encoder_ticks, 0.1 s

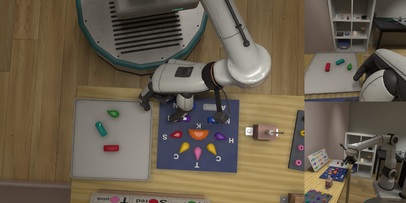R joints -22 3 105 -79 112 125, 543 -16 73, 44 -27 -86, -53 -85 0, 34, tips 21 28 177, 21 105 178, 9 62 105, -14 57 94, -30 55 84. Torso joints 285. Base. Camera 579 -42 1011, -7 1 -100, 15 99 0
1793,2084,3240,1145,3318,3474,34,21,28,177,21,105,178,9,62,105,-14,57,94,-30,55,84,285,0,0,2048

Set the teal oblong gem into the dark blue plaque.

1870,2127,3199,1134,3350,3488,34,21,29,177,21,104,178,9,62,105,-14,57,94,-30,55,84,285,0,0,2048
